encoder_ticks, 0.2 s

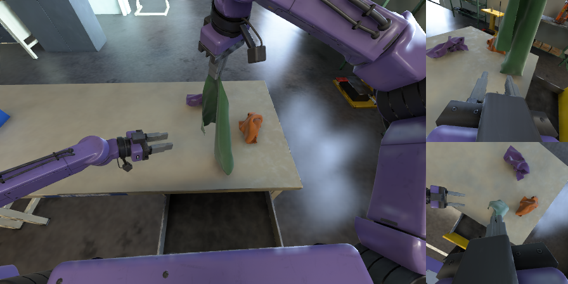R joints 118 25 97 88 -39 -115 61, 513 -30 1241, 30 15 -94, 67 -74 10, 2. L joints 95 80 65 124 -25 -21 -71, 475 145 1001, 40 -84 -37, -90 -43 0, 40. Torso joints 769. Base. Head -3 54. Camera 122 -3 1475, 58 -3 -81, -5 -100 0
3389,2336,3154,3049,1600,740,2743,2,3132,2959,2792,3463,1758,1807,1243,40,769,0,0,2048,2013,2666

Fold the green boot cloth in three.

3435,2287,3096,3008,1594,753,2879,0,3223,2969,2680,3523,1580,1959,1368,40,769,0,0,2048,2013,2666
